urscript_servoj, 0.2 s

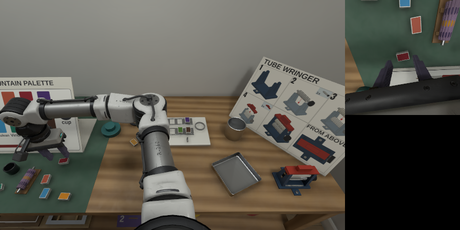R joints -4 87 -89 93 86 -92 86, 591 422 54, 1 -1 -100, -19 98 -1, 46. Torso joints 659. Base. Head 0 45. Camera 251 0 603, 71 0 -71, 0 -100 0
servoj([-0.0736, 1.5152, -1.5475, 1.6151, 1.5092, -1.6049, 1.4958])
rq_move(149)
set_torso([0.659])
set_base([0.000, 0.000, 0.0000])
set_head([0.0001, 0.7837])

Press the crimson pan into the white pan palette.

servoj([-0.0723, 1.5119, -1.5472, 1.6126, 1.5084, -1.6014, 1.4910])
